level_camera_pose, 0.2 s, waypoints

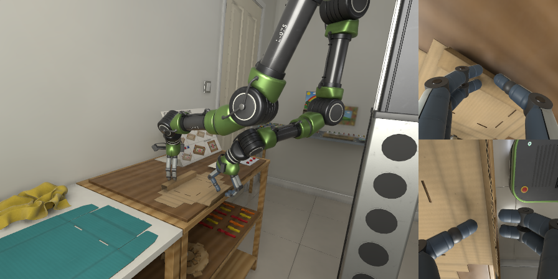R 76 392 834, -8 100 5, 86 9 -51, 26, tips 0 -23 129, 12 21 130, -12 21 130. L -128 361 916, 0 100 0, 2 0 100, 16, tips 0 17 145, 12 -16 147, -12 -16 146. Base. Camera 1195, 1 22 98, 100 -6 0
R519598459492600505586509449026t500500500i500500500m500500500 L468590479500600500502500600016t500500500i500500500m500500500 B500500500

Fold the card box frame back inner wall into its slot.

R517601459477596514583527451026i500500501m500500501 L468593478500600500502500600020t500501500i500498501m500492504
